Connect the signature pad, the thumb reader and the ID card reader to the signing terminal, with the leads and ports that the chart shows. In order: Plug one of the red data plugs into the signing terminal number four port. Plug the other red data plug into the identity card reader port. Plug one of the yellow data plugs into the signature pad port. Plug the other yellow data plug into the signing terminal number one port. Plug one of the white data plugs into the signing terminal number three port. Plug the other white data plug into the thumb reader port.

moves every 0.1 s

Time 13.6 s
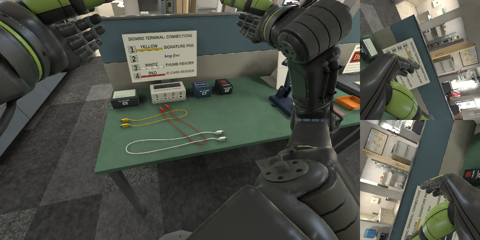C544 R539510363434486574569526567096t515488623i521606624m504606625r487607622l472604602e597570320 L475504317563483575571474434096t515512623i521394624m504394625r487393622l472396602e393522244 E465544

R499499498 L499499498
R495503498499498499500
R489509497497495498500
R481517497494491497500 L500499499
R474525496491487496500
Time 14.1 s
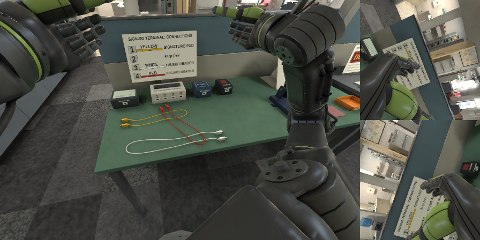C544 R533516363427493568563529572096t515488623i521606624m504606625r487607622l472604602e595572321 L475504317564483575571474434096t515512623i521394624m504394625r487393622l472396602e393521244 E465544

R469529496490485496500
R468530496490485496500
R468530496489485495500
R469530495489485495500e495509500
R469529495490485495500
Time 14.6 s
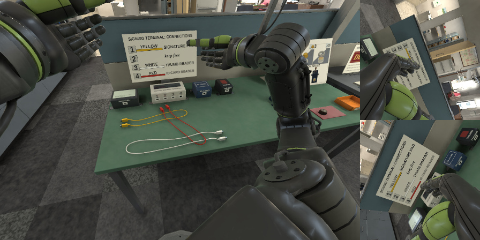C544 R515534360411512544544540580096t515488623i521606624m504606625r487607622l472604602e591579322 L475504317563483575571473434096t515512623i521394624m504394625r487393622l472396602e393521244 E465544

R469530496490485495500
R468530497490485495500
R468531497490485495500
R468531496489485495500
R468530496489485495500
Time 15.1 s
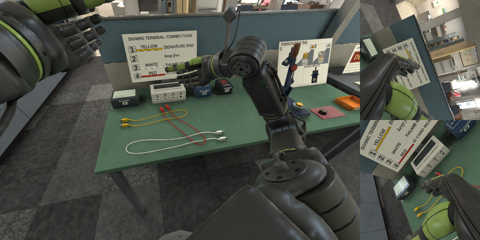C544 R497552358404526513525553581096t515488623i521606624m504606625r487607622l472604602e586584323 L475504317563483575571473434096t515512623i521394624m504394625r487393622l472396602e393521244 E465544

R468530496490485496500
R468531497490485496500
R472527497491487496500
R479520497494490496500
R488511497496494498500
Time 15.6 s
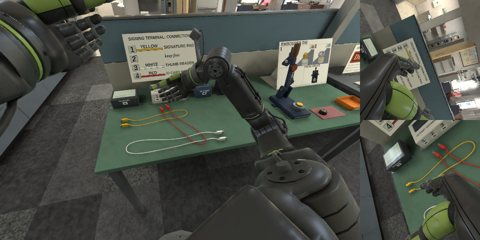C544 R483566356407532485510565576096t515488623i521606624m504606625r487607622l472604602e577589326 L475504317563483575571473434096t515512623i521394624m504394625r487393622l472396602e394521244 E465544

R495503498
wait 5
R500498498
hold
R500498498
R500498498
hold
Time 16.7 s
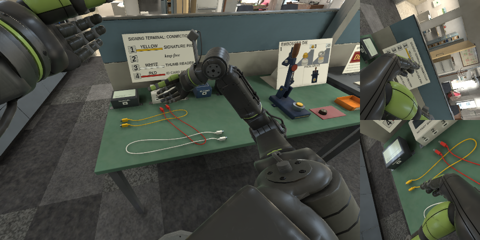C544 R483566356407532484510565575096t515488623i521606624m504606625r487607622l472604602e576589326 L475504317563483575571473434096t515512623i521394624m504394625r487393622l472396602e393521244 E465544

B500500499
B503502492
B508505479
B514509465
B519512453
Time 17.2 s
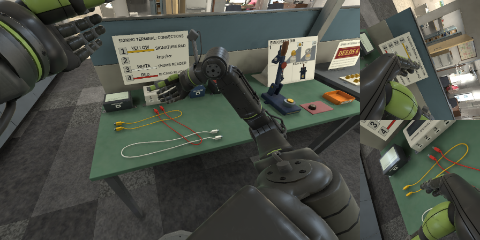C544 R482566356407532484510565575096t515488623i521606624m504606625r487607622l472604602e574589328 L475504317563483575571474434096t515512623i521394624m504394625r487393622l472396602e393521242 E465544

B523514443
B526515436
B528516430
B530517427
B530517427
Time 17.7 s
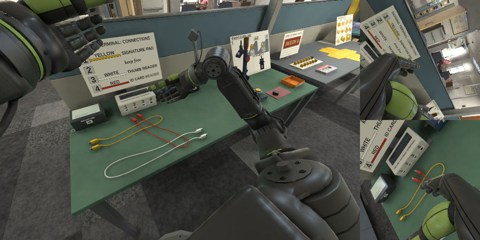C544 R483566356407532484510565575096t515488623i521606624m504606625r487607622l472604602e575589328 L475504317564483575571474434096t515512623i521394624m504394625r487393622l472396602e395521241 E465544

B528516431
B525515436
B522513444
B518511454
B513508466
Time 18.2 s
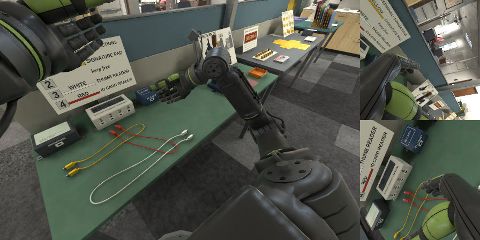C544 R483567356407532484510565575096t515488623i521606624m504606625r487607622l472604602e576589327 L475504317563483575571473434096t515512623i521394624m504394625r487393622l472396602e395521242 E465544

B508505480
hold
hold
B500500500
R500502499 L500502499
